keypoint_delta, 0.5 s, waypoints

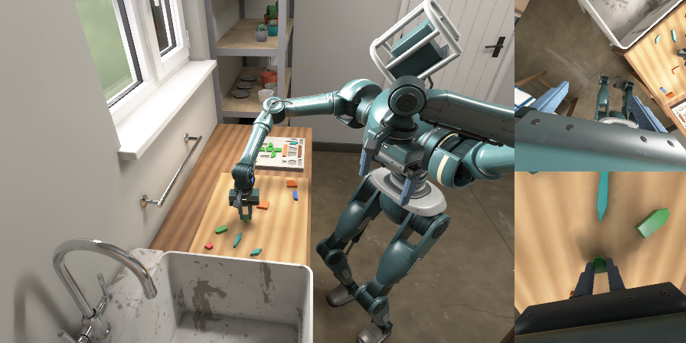R -67 846 888, 1 100 0, -100 1 0, 23. L 271 436 551, 0 100 0, -44 0 90, 110. Base. Camera 887, -2 58 81, 100 3 0

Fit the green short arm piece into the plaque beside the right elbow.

R510466566475500496522499504 L500500500
